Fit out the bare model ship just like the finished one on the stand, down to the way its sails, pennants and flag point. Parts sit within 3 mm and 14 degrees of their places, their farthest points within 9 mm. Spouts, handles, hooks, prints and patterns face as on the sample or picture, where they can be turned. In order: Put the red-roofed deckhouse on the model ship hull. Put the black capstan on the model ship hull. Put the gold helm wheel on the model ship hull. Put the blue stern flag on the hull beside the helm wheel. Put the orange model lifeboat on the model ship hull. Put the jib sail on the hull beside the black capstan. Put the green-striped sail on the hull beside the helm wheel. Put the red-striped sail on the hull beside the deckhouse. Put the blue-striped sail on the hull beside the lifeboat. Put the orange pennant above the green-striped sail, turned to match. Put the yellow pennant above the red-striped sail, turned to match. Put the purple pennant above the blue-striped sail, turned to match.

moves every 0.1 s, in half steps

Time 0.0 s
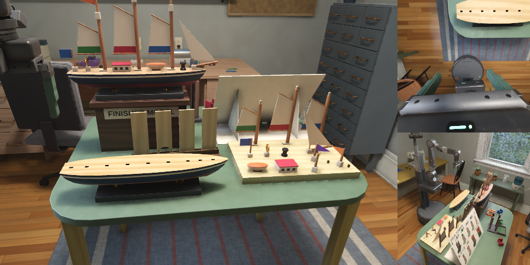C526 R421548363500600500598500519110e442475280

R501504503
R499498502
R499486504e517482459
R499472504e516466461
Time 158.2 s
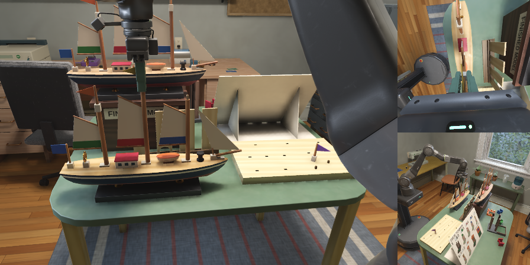C526 R466553420500600500489500599014e515470351

hold
hold
hold
hold
R499484504
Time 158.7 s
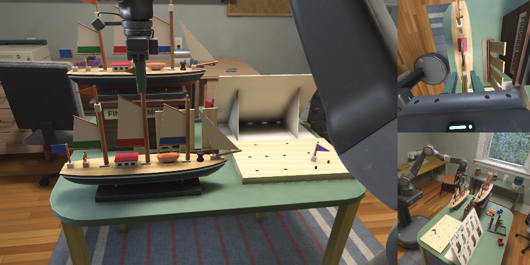C526 R466552420500600500489500599032e515470351

R501468504
R513468504
R531480508
R559496512
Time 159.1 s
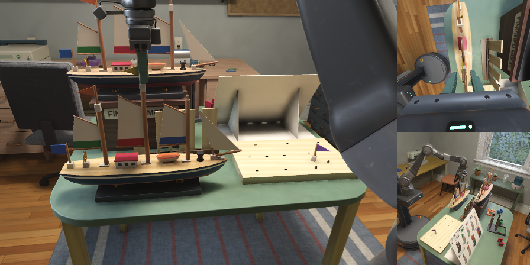C526 R469546420500600501489499599032e518468350

R584510513
R600520516
R608526517
R610530517
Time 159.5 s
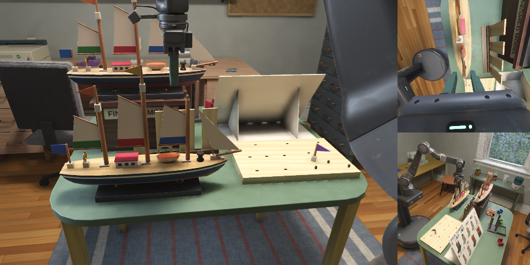C526 R489549423500600500489500599032e528463350

R609532519
R609536521
R609538521
R606542522
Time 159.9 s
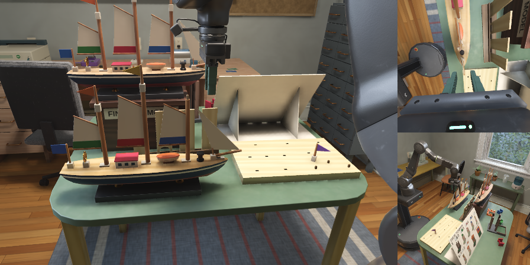C526 R512557426500600500489500599032e537461352

R604544524
R601548525499502497500
R601550525499506497500
R599554526500514500500
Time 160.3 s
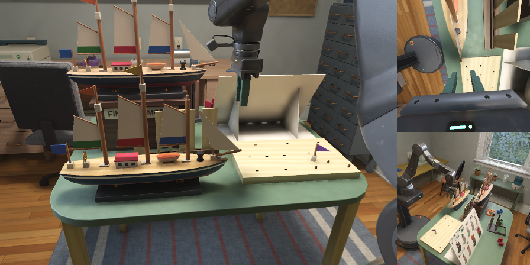C526 R534566431500600500491500600032e544462358

R597556530500524500500
R595558531500530500500
R595560531501534498500
R593560531501536498500
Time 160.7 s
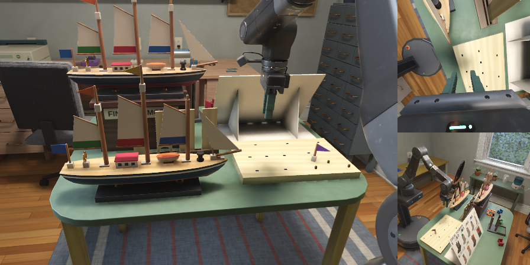C526 R555578437500600500512500599032e552468367

R592560533500538500500
R595556531500538500500
R599554533501538498500
R599550531501536498500
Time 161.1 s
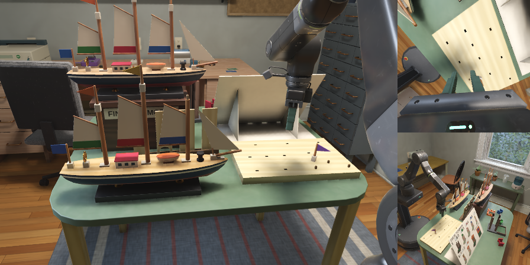C526 R576590443500600500539500592032e562476378

R600548529500534500500
R596546528500530500500
R587544525500526500500
R564540518501516498500
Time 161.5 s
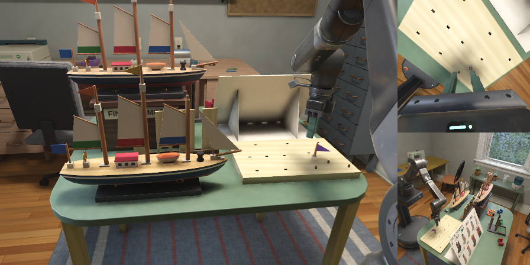C526 R596599448499600499559501581032e573485385

R538534512501508498500
R517520507
hold
hold
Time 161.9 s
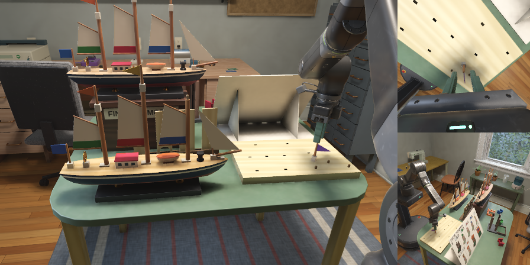C526 R602604449500600500562500579032e576488388

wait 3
R497504503
hold
R497504501
hold
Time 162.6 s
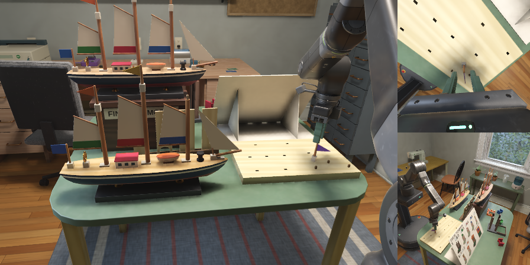C526 R602604449500600500562500579032e576488388

hold
hold
R499520504
R499540504
R499556504
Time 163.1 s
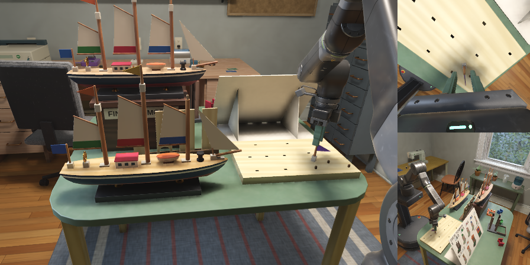C526 R601608449500600500562500579032e576490389

R501560504
R499560502
R499554504
R499540504
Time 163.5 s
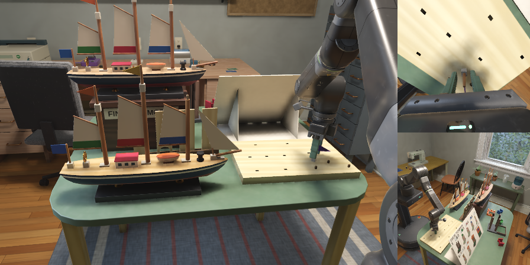C526 R602619449500600500562500579032e577497394

R499528504
R499514502
hold
hold
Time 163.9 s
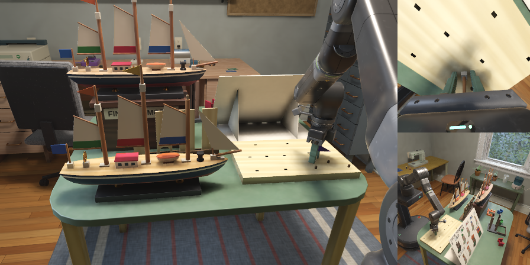C526 R602623449500600500562500579032e577499395

R499502504500500500468
hold
hold
hold
hold
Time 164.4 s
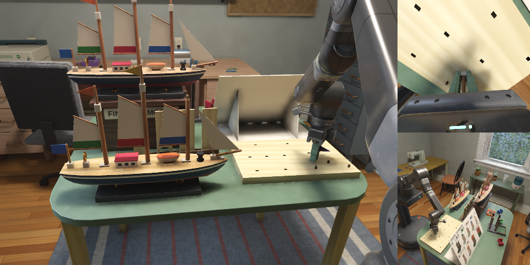C526 R602623449500600500562500579014e577499395

hold
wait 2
R499494504
R499480504500502500500
R497460503500504500500
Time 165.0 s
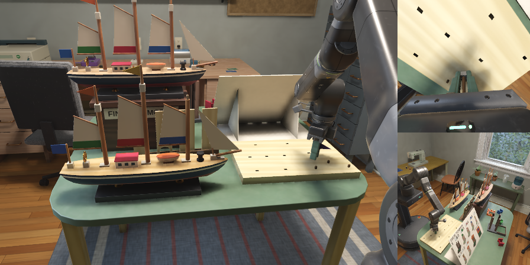C526 R602619449500600500562500578014e577498394

R493444502500508500500
R476432497500518500500
R458426493498530499500
R445432489498536499500
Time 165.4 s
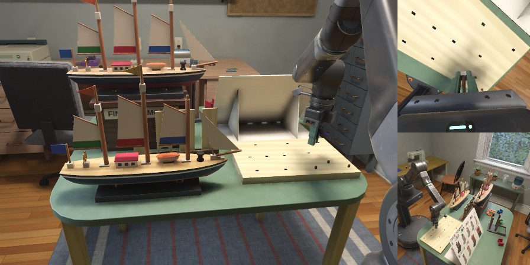C526 R596604448500600500574500567014e573488388

R439444487500538500500
R436454489500538500500
R436458489497538501500
R438464489497538501500
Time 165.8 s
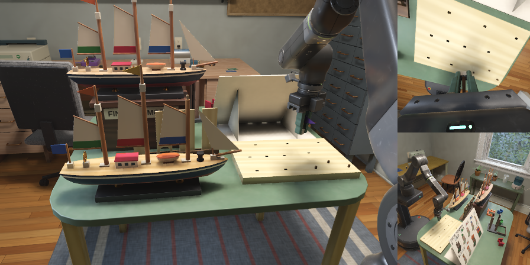C526 R582594444500600499590500543014e566479381

R438468489500538500500
R440470490500540500500
R440470490500540500500
R442472491500538500500
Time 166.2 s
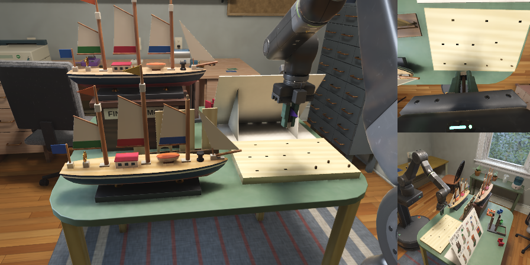C526 R570586442500600500599500515014e559474375

R443474489500538500500
R445476489499538502500
R444476491499538502500
R444476491498538499500
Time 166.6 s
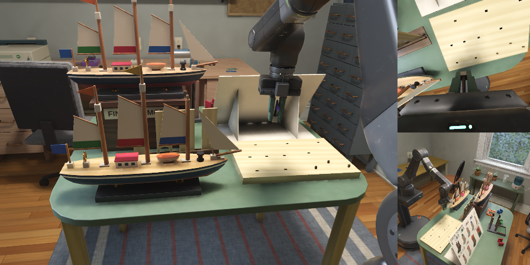C526 R558581439500600500599500487014e554470370

R442476491498540499500
R442476491500540500500
R443478489499538502500
R445476489499538502500
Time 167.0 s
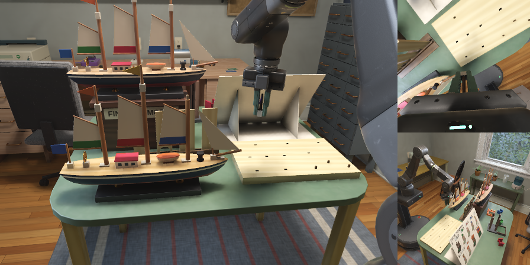C526 R546575435500600500591500459014e549467365

R444476491500538500500
R444474491500538500500
R444472491500540500500
R444470491500540500500
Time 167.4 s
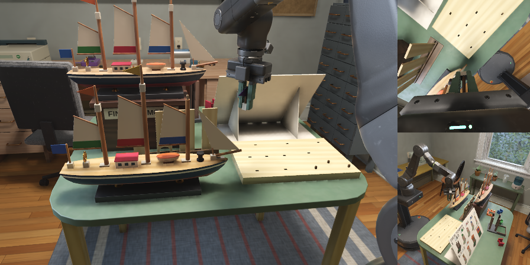C526 R534569433500600500575500434014e544464361

R444470491500538500500
R443468489499538502500
R441470488499538502500
R437470487498538499500
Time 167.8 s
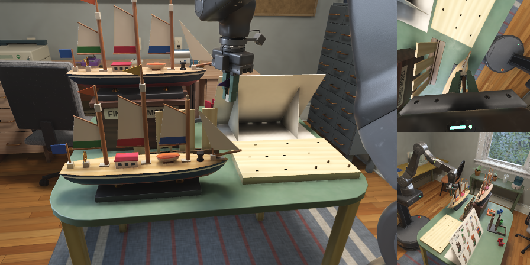C526 R521562429500600500554500416014e540462356

R435470488498538499500
R431468487500538500500
R427466486499538502500
R423468485499538502500
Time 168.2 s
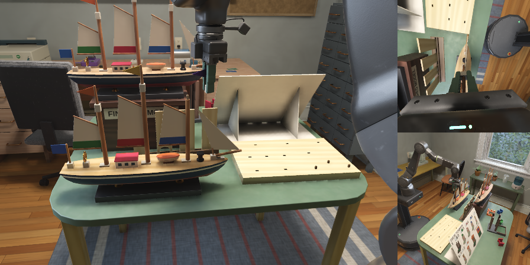C526 R506554426500600500528500404014e535461352

R425472485500534500500
R439486487500526500500
R458498493500516500500
R479502500499508502500
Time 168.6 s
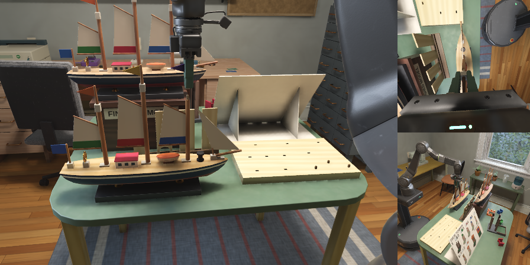C526 R494551423500600500512500401014e530462350

R493502502
hold
hold
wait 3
R503502505
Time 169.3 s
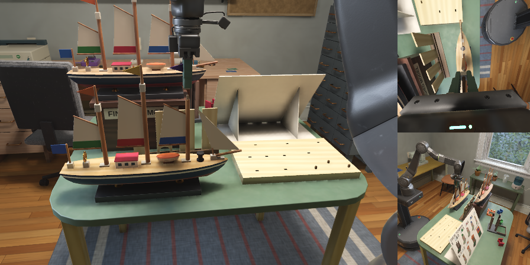C526 R494551422499600500511500401014e530462350

hold
hold
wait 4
R501510504
R501516504
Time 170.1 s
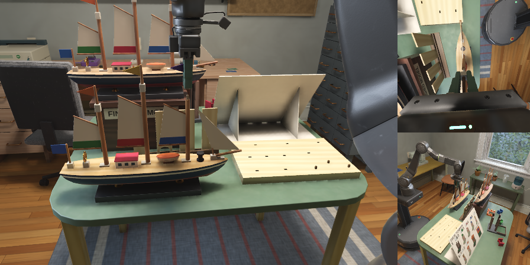C526 R495552423499600500511500401014e530462350

R501520504
R501516504
R501514504
R499512502
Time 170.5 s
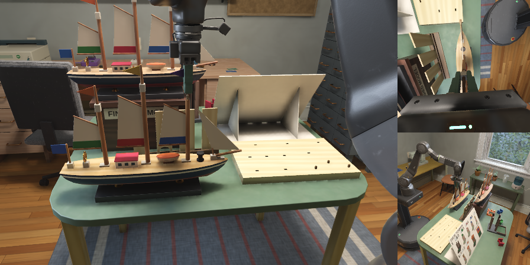C526 R495555423499600500511500401014e530463351

R499514502
R501514504
R501516504
R501518504
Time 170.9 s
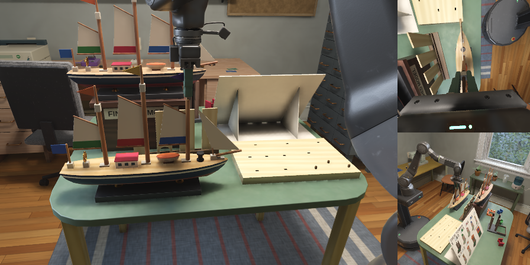C526 R495557423499600500511500401014e529463351

R501518503
R501518504
R501514504
hold
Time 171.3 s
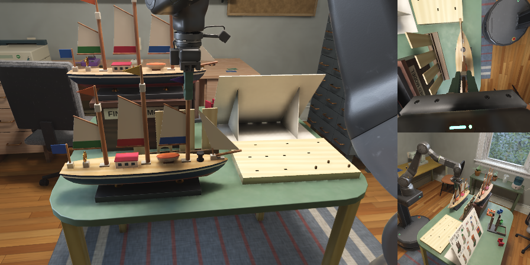C526 R495559423499600500511500401014e529464352

R499514504
hold
hold
R499508504
R499502504500500500518
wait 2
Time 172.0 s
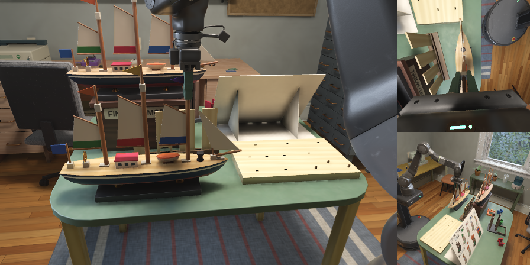C526 R495559423499600500511500401014e529464352

R501502503
R501500503
hold
hold
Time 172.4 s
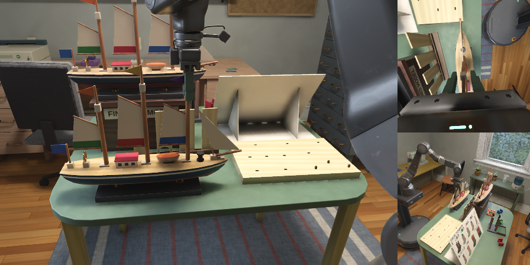C526 R495559423499600500511500401032e529463352

hold
R499484504
R501464504
R514452502
R531454501
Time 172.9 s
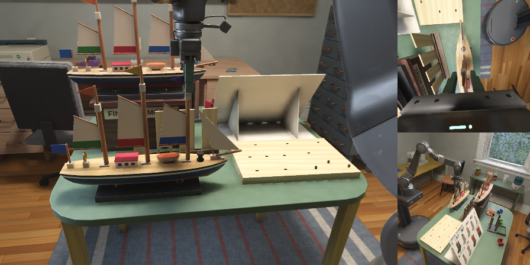C526 R496552423499600500511500401032e531462350

R558458495
R581462483498500499540
R594466468500500500540
R593472457500500500540
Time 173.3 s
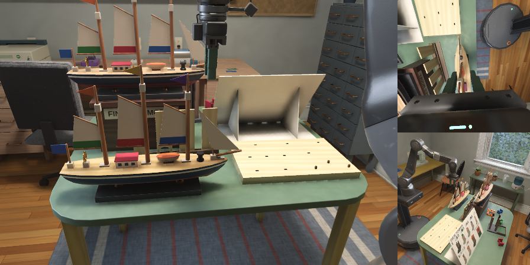C526 R511543419499600500511500401032e540455342

R588480458499500497540
R580488466499500497540
R559502478498500499540
R535514488500500500531
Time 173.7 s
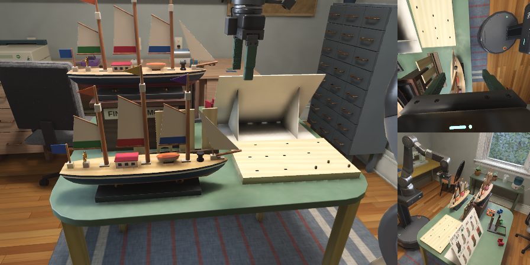C526 R528540410499600500511500401099e549450333

R516514496
hold
hold
hold
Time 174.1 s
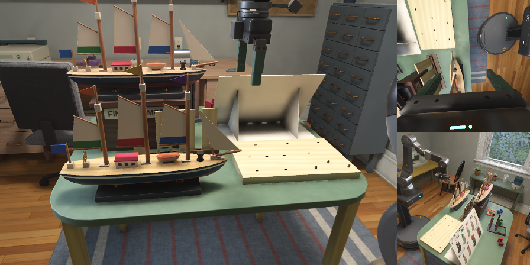C526 R530541410499600500511500401110e550450332

hold
hold
hold
hold
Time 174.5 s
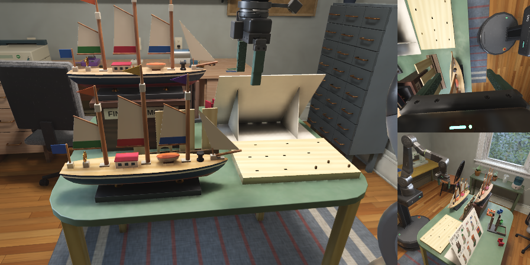C526 R530541410500600500511500401110e550450332

hold
hold
hold
hold
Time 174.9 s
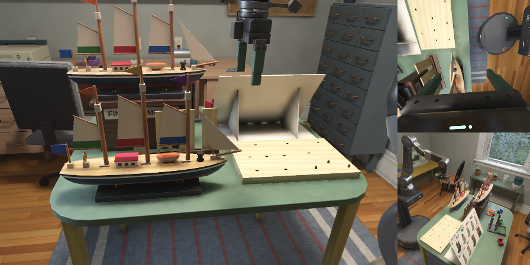C526 R530541410500600500511500401110e550450332

done
